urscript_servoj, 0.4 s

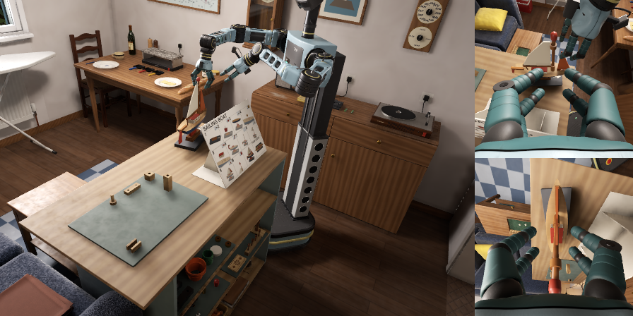R joints 93 22 -91 71 -88 78 85, 590 -66 287, 15 15 -98, -81 59 -3, 49, tips 19 -33 131, 19 33 131, -19 33 131, -19 -33 131. L joints 85 54 -76 128 -116 61 -46, 494 64 382, 59 -46 -66, -58 -81 5, 30, tips 19 23 131, 19 -23 131, -19 -23 131, -19 23 131. Torso joints 898. Base. Camera 940 1607 924, -28 -79 -54, -96 28 8
servoj([1.6187, 0.3850, -1.5944, 1.2367, -1.5420, 1.3594, 1.4833]) # right
rq_move(142) # right
set_thumb([0.019, -0.033, 0.131]) # right
set_index([0.019, 0.033, 0.131]) # right
set_middle([-0.019, 0.033, 0.131]) # right
set_ring([-0.019, -0.033, 0.131]) # right
servoj([1.4837, 0.9497, -1.3301, 2.2335, -2.0229, 1.0561, -0.7943]) # left
rq_move(187) # left
set_thumb([0.019, 0.023, 0.131]) # left
set_index([0.019, -0.023, 0.131]) # left
set_middle([-0.019, -0.023, 0.131]) # left
set_ring([-0.019, 0.023, 0.131]) # left
set_torso([0.898])
set_base([0.000, 0.000, 0.0000])

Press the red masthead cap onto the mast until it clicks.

servoj([1.5723, 0.8298, -1.5584, 1.7257, -1.5599, 1.2246, 1.5208]) # right
rq_move(141) # right
servoj([1.4832, 0.9510, -1.3304, 2.2354, -2.0245, 1.0567, -0.7930]) # left
rq_move(186) # left
set_index([0.019, -0.024, 0.131]) # left
set_middle([-0.019, -0.022, 0.131]) # left
set_ring([-0.019, 0.022, 0.131]) # left
set_base([0.000, 0.000, 0.0002])
